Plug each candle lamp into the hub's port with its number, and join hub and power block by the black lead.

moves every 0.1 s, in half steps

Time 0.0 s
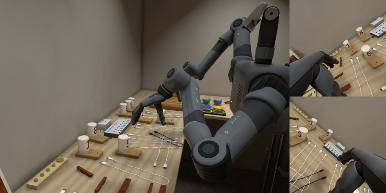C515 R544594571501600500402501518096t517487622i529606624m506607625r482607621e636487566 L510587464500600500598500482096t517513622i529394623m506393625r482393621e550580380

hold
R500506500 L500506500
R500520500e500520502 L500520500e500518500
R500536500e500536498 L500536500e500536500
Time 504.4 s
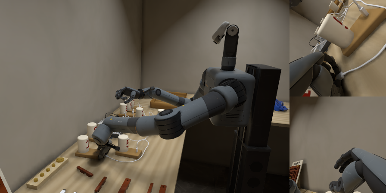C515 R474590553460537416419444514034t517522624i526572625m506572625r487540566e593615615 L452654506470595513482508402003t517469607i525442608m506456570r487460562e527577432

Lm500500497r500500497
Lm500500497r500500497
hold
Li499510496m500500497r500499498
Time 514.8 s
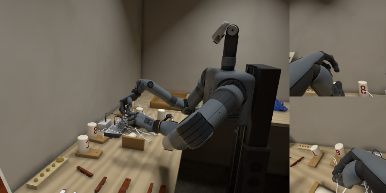C515 R478614563505573432403519513000t516540623i524551625m506555624r486543556e579616607 L488608510433547558568569523012t517474608i526433609m506456575r487460566e544572408

R487512572546476521500m500484491 L503502477500516500500
R487512571546474523500 L503502477502516500500
R487510571544474523500 L503502479502514500500
R487512572544476521500 L503502479500512500500
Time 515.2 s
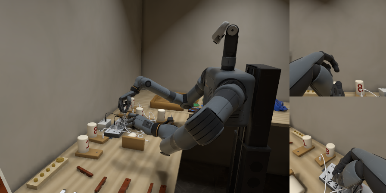C515 R475617580502592460400501497000t516540623i524551624m506555624r486543556e579609616 L489608506440546565571569516012t517474608i526433609m506456575r487460566e549565402

R488514576544476521500 L504502481500508500500
R489516578544476521500 L501502487500504500500
R489518578541478520500
R488524576536480516500
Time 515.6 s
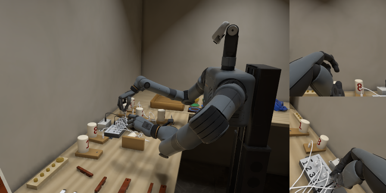C515 R472621598492599490403490478000t516540623i524551624m506555624r486543556e582604623 L489608503442546567571569514012t517474608i526433609m506456575r487460566e552563400

R489532572532484515500
R494544555523488511500
R497554533514492507500
R497552515507496505500
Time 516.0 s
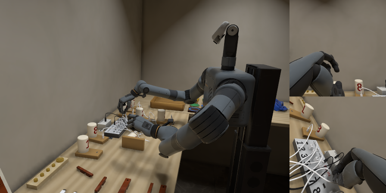C515 R470631609485599504406487468000t516540623i524551624m506555624r486543556e586603625 L489608503442546567571569514012t517474608i526433609m506456575r487460566e552563400

R499544504
R500524498
hold
R502500500
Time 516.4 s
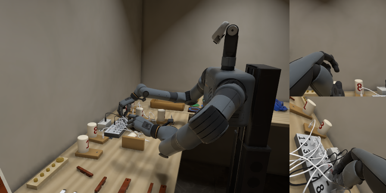C515 R470636609485599505406487468000t516540623i524551624m506555624r486543556e587605624 L489608503442546567571569514012t517474608i526433609m506456575r487460566e552563400

hold
hold
R502506500500502498500
R504510499501504496500
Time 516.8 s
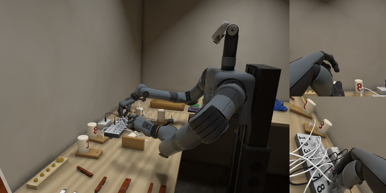C515 R470636609486599505406488469000t516540623i524551624m506555624r486543556e587605624 L489608503442546567571569514012t517474608i526433609m506456575r487460566e552563400

R506514499501504496500
R506512499
R506512499500502498500
R502512500
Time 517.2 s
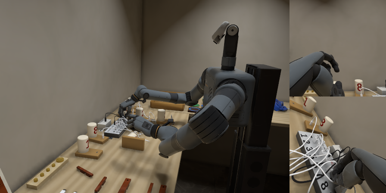C515 R472639608488599505405490471000t516540623i524551624m506555624r486543556e588605624 L489608503442546567571569514012t517474608i526433609m506456575r487460566e552563400

R500512500
R500512500t505529486i499485493m500486492
R502512500
R502512502
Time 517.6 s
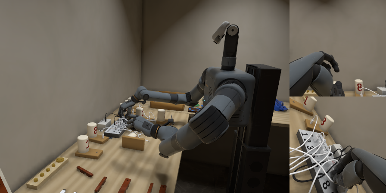C515 R472641608487599505405489471000t516541623i524551624m506556624r486543556e588606623 L489608503442546567571569514012t517474608i526433609m506456575r487460566e552563400

R502512502
hold
hold
hold
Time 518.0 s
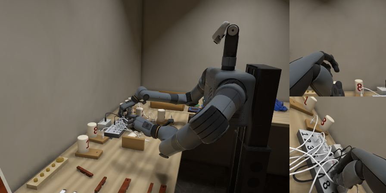C515 R472641608487599505405489471000t516541623i524551624m506556624r486543556e588606623 L489608503442546567571569514012t517474608i526433609m506456575r487460566e552563400

R503518503t505533483i499483492m500483492
R503526503t506534482i499482491m500483491
R503532505
R501534506
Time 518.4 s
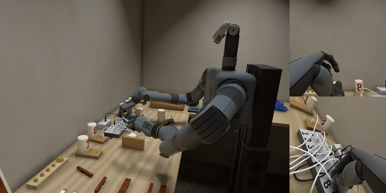C515 R472642608486599505405488471000t516541623i524550624m506556624r486543556e588606623 L490608503442546567571569514012t517474608i526433609m506456575r487460566e552563400

hold
hold
hold
R501538506t508540474i498478488m500478487
R501544506t508542473
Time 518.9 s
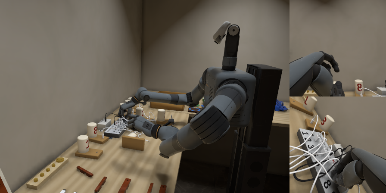C515 R472642608485599505405488471000t516542623i524550624m506556624r486543556e588607623 L490608503442546567571569514012t517474608i526433609m506456575r487460566e552563400

R501548506t508542472i498478487
R501548504m500477486
R501550504
hold
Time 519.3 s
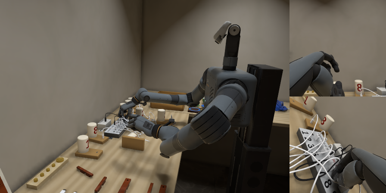C515 R472643609484599505405486471000t515542622i524549623m506557625r486543556e589607622 L491608503442546567570570514012t517474608i526433609m506456575r487460566e552563400

hold
hold
R500544502
R500522502
R500498500t509540474i498479488m500476486
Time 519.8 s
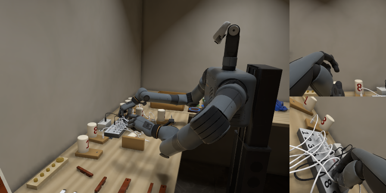C515 R472643609486599504405488471000t515543622i524549624m506557625r486543556e589607622 L490608503442546567571569514012t517474608i526433609m506456575r487460566e552563400

R498494500t506529484i499487493m500483490r500499503
R498494500t503506496i500503499m500496496r500497506
R500494500t502489501i501515502m500506500r500500507
Rt501486501i501516501m500507500r500498507
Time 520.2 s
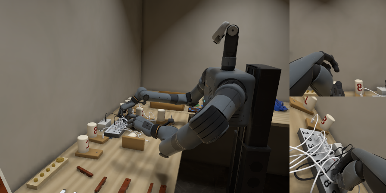C515 R472642609488599505405490471003t517538622i524554623m506562625r487541563e588606623 L490608503442546567571569514012t517474608i526433609m506456575r487460566e552563400

Rt501488502i502517502m500506500r500499505
Ri501515501m500503500r500499503
Ri501513502
Ri501509501m500499500
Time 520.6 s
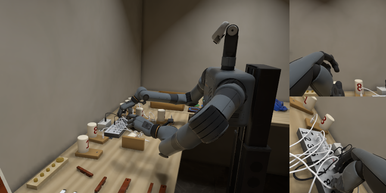C515 R472642609488599505405490471022t517529623i526570625m506566625r487540566e588606623 L489608504442546567571569514012t517474608i526433609m506456575r487460566e552563400

R500500500
R501498504i500501500
R499498506i500498500
R499498506i499495500
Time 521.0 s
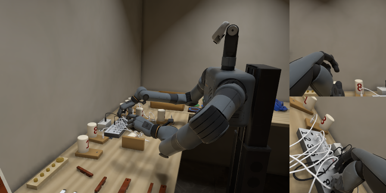C515 R471642609488599505405490471022t517529623i526571625m506565624r487540567e588606623 L489608503442546567571569514012t517474608i526433609m506456575r487460566e552563400

R499486504i499494500
R500470500i500495500
R502446500
R502434500
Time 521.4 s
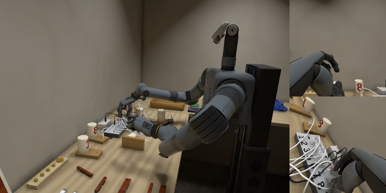C515 R472633610488599505405490471019t517529623i525565625m506565624r487540567e587604625 L489608503442546567571569514012t517474608i526433609m506456575r487460566e552563400

R500454500
R500484500
R500498500
hold
hold
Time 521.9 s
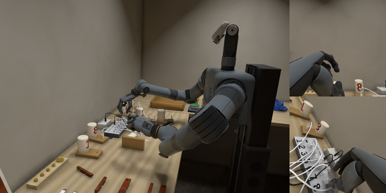C515 R472629610488599505405490471019t517529623i525565625m506565624r487540567e586602626 L489608503442546567571569514012t517474608i526433609m506456575r487460566e552563400

Lt500502504i500496506m500500504
Lt499512512i501484514m500496522
Lt499527515i502470514m500474541
Lt500533510i503470508m500451542
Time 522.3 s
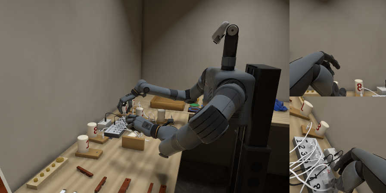C515 R472629610488599505405490471019t517529623i525565625m506565624r487540567e586602626 L489608503442546567571569514050t516493622i528409625m506443609r487460566e552563400

Lt501525502i502478500m500443525
Lm500464507
Lt500505498m500481500
Lm500493500
